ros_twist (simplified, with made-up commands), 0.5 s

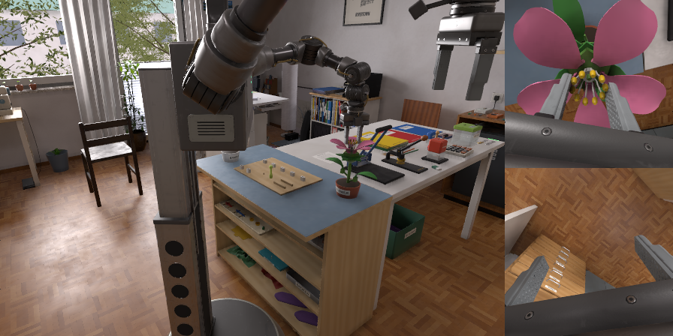R 531 -344 590, 0 0 -100, 0 100 0, 110. L 551 392 259, 0 -1 -100, 99 16 0, 44. Base. Camera 196 -957 681, -6 92 -38, 100 5 -2

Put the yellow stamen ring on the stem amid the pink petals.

right_twist: {linear: {x: 0.000, y: 0.000, z: 0.000}, angular: {x: 0.00, y: 0.00, z: 0.00}}
right_gripper: {position: 0.110}
left_twist: {linear: {x: 0.000, y: 0.000, z: -0.001}, angular: {x: 0.00, y: 0.00, z: 0.00}}
left_gripper: {position: 0.055}
cmd_vel: {linear: {x: 0.000, y: 0.000}, angular: {z: 0.000}}
